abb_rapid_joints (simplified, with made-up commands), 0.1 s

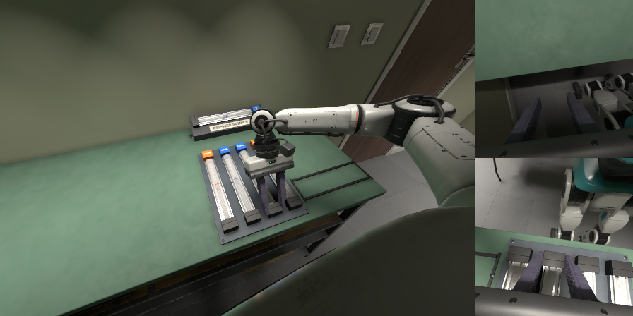R joints 78 51 -92 103 -74 97 -123, 319 -234 34, -50 4 -86, 9 100 0, 43. L joints 108 101 -92 134 98 -103 29, 263 401 153, 0 0 -100, -9 -100 0, 53. Torso joints 388. Base. Head -24 46. Camera 140 -33 499, 64 -29 -72, -41 -91 0
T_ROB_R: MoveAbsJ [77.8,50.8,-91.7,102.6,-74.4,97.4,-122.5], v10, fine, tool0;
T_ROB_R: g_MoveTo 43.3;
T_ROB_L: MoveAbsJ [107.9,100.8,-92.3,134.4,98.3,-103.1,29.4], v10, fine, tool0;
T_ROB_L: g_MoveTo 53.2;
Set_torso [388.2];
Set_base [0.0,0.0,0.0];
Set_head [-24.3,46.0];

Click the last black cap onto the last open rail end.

T_ROB_R: MoveAbsJ [78.4,50.5,-91.3,101.4,-76.2,96.8,-123.5], v100, fine, tool0;
T_ROB_R: g_MoveTo 33.3;
T_ROB_L: MoveAbsJ [107.8,100.1,-92.5,133.9,98.2,-103.0,29.6], v30, fine, tool0;
Set_base [0.1,0.0,0.0];
